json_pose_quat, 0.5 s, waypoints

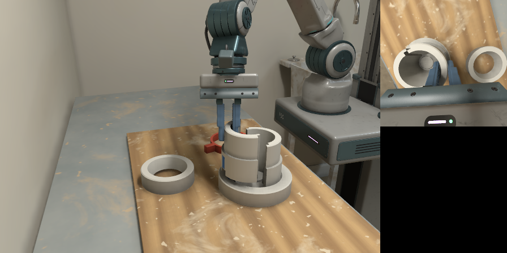R 501 335 135, 8 27 -96, 96 -29 0, 16. Base. Camera 703 919 416, -19 -90 -39, -97 22 -3
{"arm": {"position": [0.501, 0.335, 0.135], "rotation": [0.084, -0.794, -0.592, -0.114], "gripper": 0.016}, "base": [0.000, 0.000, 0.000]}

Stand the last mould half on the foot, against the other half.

{"arm": {"position": [0.501, 0.333, 0.133], "rotation": [0.086, -0.792, -0.594, -0.114], "gripper": 0.000}}
